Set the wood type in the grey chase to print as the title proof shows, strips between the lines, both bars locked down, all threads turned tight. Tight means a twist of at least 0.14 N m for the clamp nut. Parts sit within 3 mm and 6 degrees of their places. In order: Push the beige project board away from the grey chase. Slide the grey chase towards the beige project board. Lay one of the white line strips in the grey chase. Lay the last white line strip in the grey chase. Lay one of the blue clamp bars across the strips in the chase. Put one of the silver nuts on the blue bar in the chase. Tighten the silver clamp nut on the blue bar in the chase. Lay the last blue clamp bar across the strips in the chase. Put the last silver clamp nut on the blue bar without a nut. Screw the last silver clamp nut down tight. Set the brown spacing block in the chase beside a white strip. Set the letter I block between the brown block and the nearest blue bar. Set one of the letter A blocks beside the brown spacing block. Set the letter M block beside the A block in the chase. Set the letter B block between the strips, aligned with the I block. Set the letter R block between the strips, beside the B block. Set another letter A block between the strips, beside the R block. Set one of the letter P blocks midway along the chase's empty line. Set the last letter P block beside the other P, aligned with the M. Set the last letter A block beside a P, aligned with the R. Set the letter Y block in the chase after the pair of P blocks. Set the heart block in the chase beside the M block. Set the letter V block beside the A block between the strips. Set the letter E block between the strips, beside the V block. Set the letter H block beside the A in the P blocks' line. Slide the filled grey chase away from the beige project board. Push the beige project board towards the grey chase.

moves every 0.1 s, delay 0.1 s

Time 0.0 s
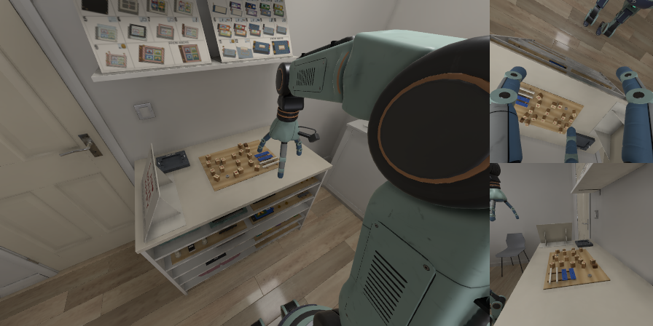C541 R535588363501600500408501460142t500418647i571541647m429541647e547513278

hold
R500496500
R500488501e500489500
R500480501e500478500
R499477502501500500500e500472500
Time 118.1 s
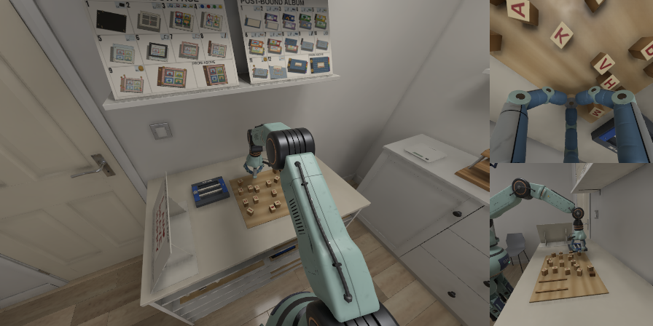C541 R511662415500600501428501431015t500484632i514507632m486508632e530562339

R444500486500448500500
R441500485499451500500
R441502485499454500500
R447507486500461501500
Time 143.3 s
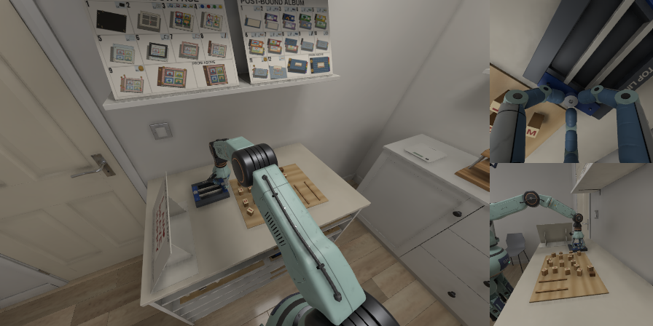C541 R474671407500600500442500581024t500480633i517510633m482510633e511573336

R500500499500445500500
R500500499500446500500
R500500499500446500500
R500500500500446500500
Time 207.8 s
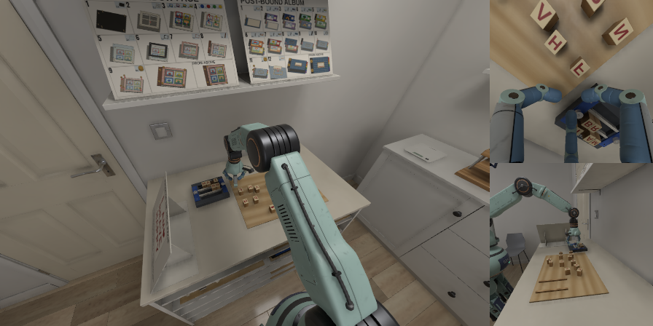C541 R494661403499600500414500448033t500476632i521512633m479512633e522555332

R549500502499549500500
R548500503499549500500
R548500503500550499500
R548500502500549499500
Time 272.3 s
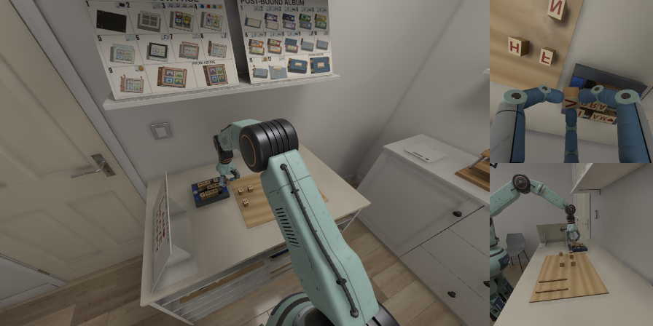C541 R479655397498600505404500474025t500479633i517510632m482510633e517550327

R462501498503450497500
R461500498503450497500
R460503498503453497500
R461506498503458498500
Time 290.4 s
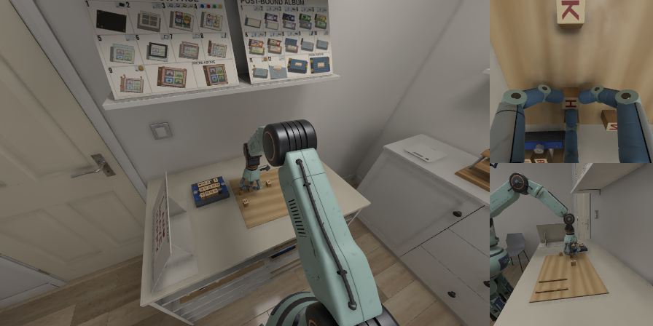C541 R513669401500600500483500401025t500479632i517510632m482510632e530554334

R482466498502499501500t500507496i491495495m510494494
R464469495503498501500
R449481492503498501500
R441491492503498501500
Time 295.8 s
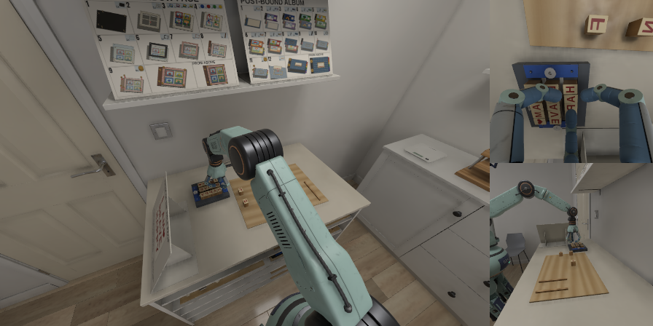C541 R471659394501600499488499401033t500475634i521512634m479512634e510558328

Rt500451512i543525512m456525512
Rt500460505i539522504m461522504
Rt500473498i524514498m476514498
Rt500488498
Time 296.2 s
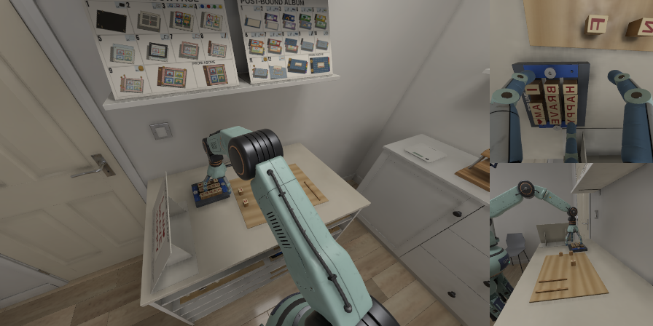C541 R471659394501600499488499401133t500426648i565537648m435537648e510558328

hold
hold
R500496500500499501500t500505500i498499501m502499501
R499492498502497501500t500512502i490494504m510494504
R495492492507491502500t500504501i495497502m505497502
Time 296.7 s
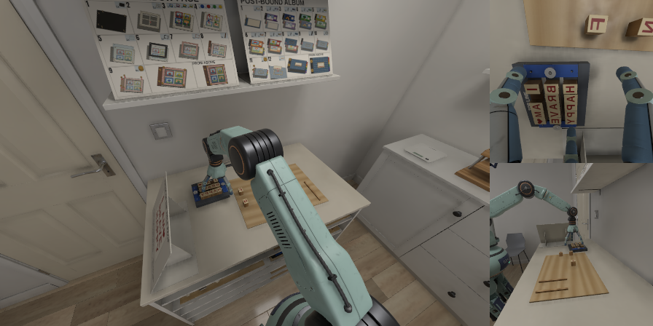C541 R471659394500600499489499401142t500419647i571541647m430541647e511557328

R491495486511485503500t500510503i483490504m517490504
R490497484514481503500t500498499i501501499m499501499
R489499483516478503500t500508501i492495502m509495502
R490501484516479502500t500496499i505503498m495503498
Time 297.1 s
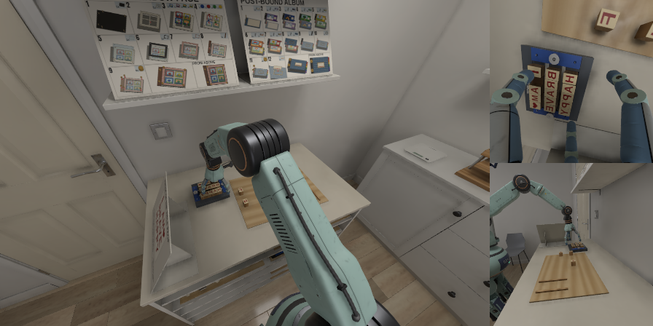C541 R467656389494598516513517402124t500428649i560534650m440535650e511544319

R490503486515482501500t500494498i507504497m493504497
R493505490511488500500i509505496
R496506493507492500500t500495498
R498503498
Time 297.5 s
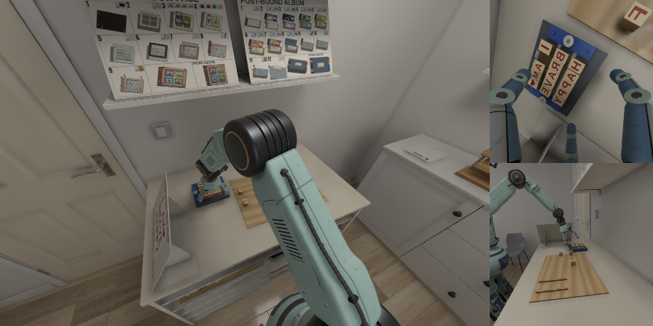C541 R463657384487594532534534413135t500424647i565537648m435537648e511540314

hold
R500500500
hold
hold
R500512501
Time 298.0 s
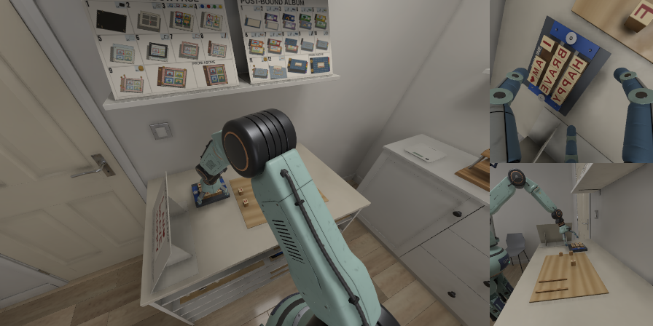C541 R463658384486593534537537415140t500422646i568539647m433539647e511540313

R499522502
R498524504
R498520504501500499500
R499516503
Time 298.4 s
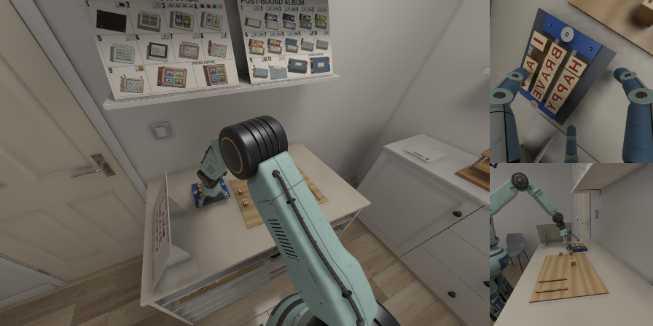C541 R462667385486593534537536414140t500422646i568539647m433539647e508544316

R499510502
R499505503
R499502504
R497500507
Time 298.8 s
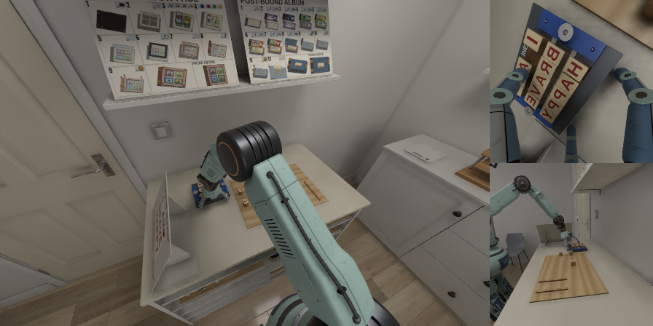C541 R462670386487593534537537415140t500422646i568539647m433539647e507548319

R495500511
R494500514
R493499518
R491500522i498494501m501494501
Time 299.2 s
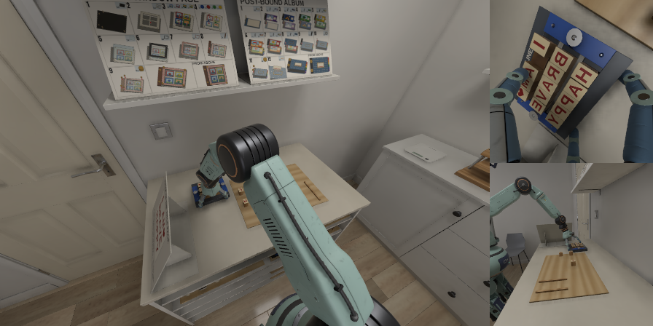C541 R460670390487593533537536414142t500422646i569547645m432548645e506551321

R490501524i498488503m502489503
R488500527i497482505m503483505
R487500530i497476507m503477507
R487500532i495471508m504472508
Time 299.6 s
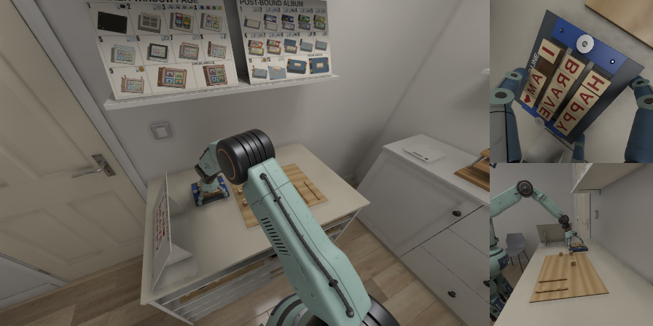C541 R457670397488594532538534414142t500422646i569557641m433558642e504555324

R489501527i495474506m504474506
R490500524i494477505m505477505
R490500524i493480505m505477504
R490500523i493479504m505477504
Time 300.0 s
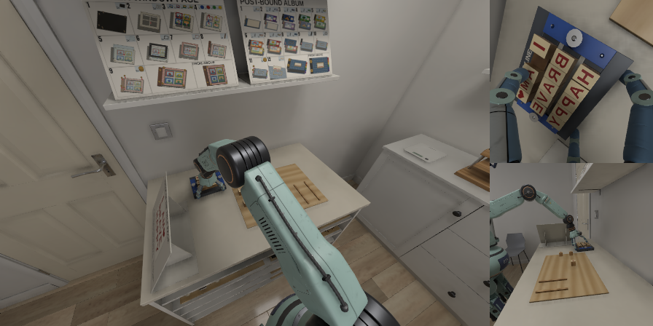C541 R453671406488594532538534414142t500422647i568544645m432545645e503564328

R491499521i494478504m505477504
R493499517i494479503m504476503
R495499513i494480503m505477503
Ri494482503
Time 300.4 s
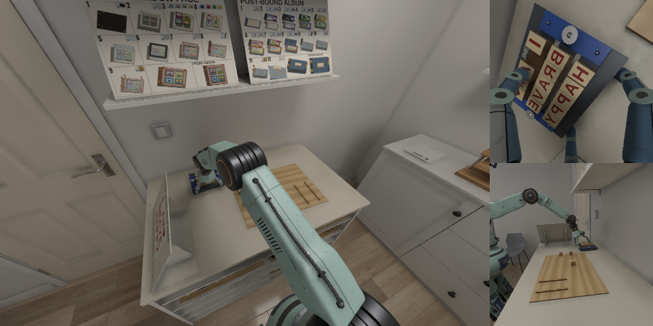C541 R452671410488594533538535414140t500422647i568537647m432538646e502567329

hold
Ri495485503m506483503
hold
R497498507i495486502m506484503
R499498501
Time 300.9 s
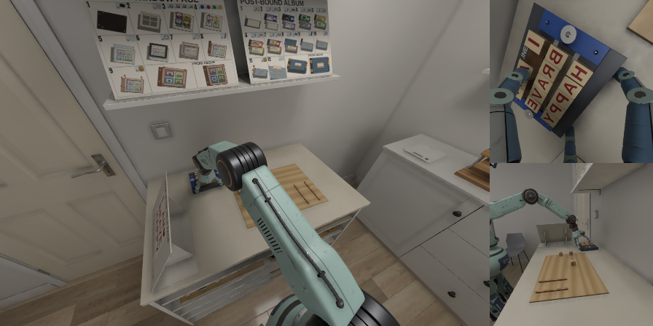C541 R451671410488594533538535414139t500422647i567537647m431536647e502568329

R502496495t500506500i493491501m509491501
R503491493t500513500i489496499m511496499
R503486494i490500499m510501499
R502486496t500509500i491500499m509500499
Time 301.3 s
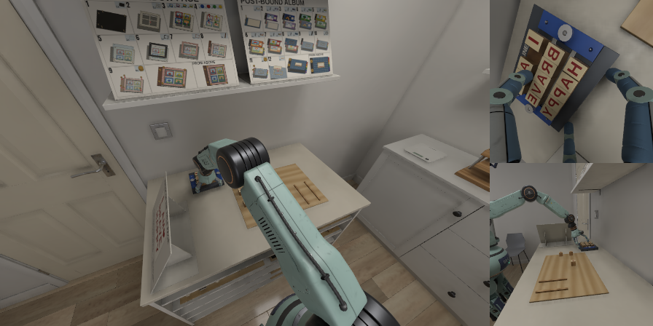C541 R453668407487593534537537415118t500431647i559530648m441530648e503563327

R501486500500501501500t500505500i490497499m510497499
R505485506498507504500t500505500i490496500m510496500
R510484513495515508500t500506500i490495500m510495500
R515488519493522510500t500508500i489494500m511494500
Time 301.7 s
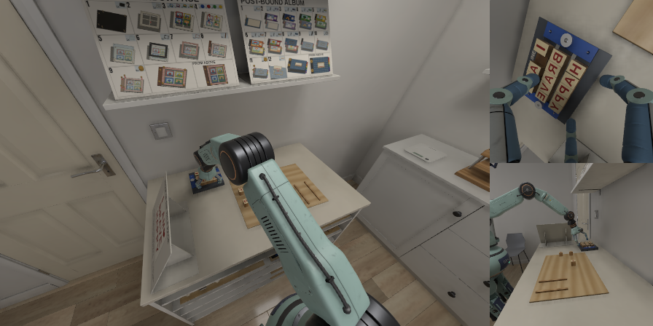C541 R454662408485593534529537411099t500439647i548527647m451528647e506559326

R517494522492526512500t500509500i490494500m510494500
R517497522491527512500t500508500i490494500m510494500
R516498521491527512500t500508500i490494500m510494500
R515499520491527512500t500508500i489494500m511494500
